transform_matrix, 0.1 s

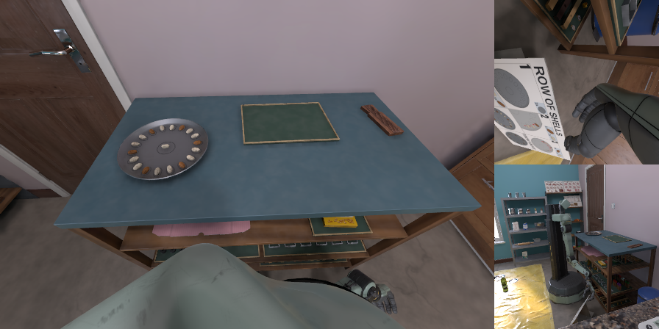R 534 -239 312, -9 -83 -56, 87 20 -44, 42, tips 20 26 149, 27 87 150, 5 86 150, -16 87 146. Base. Camera 75 63 1272, 37 53 -76, 82 -58 0
matrix: -0.478 0.874 -0.089 0.534 0.525 0.203 -0.827 -0.239 -0.704 -0.442 -0.555 0.312; gripper: 0.042; thumb: 0.020 0.026 0.149; index: 0.027 0.087 0.150; middle: 0.005 0.086 0.150; ring: -0.016 0.087 0.146
base: 0.000 0.000 0.000

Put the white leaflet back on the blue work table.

matrix: -0.484 0.871 -0.091 0.532 0.527 0.207 -0.824 -0.259 -0.699 -0.447 -0.559 0.283; thumb: 0.020 0.025 0.149; middle: 0.005 0.087 0.150
